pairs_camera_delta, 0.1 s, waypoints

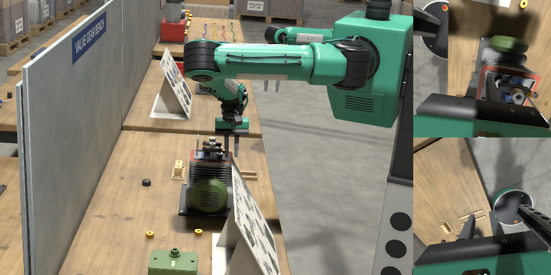R 254 -193 2399, -6 94 33, 98 12 -18, 32. L 83 52 2060, 0 94 33, -100 -1 1, 19. Base. Camera 933, 6 -94 -34

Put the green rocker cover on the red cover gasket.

R: position x=+0 y=+0 z=+0 rotation rx=+0.1 ry=+0.0 rz=+0.0 | L: position x=+2 y=-45 z=-16 rotation rx=+0.0 ry=+0.4 rz=+0.2 | base forward=+0 left=+0 turn_left=+0.0
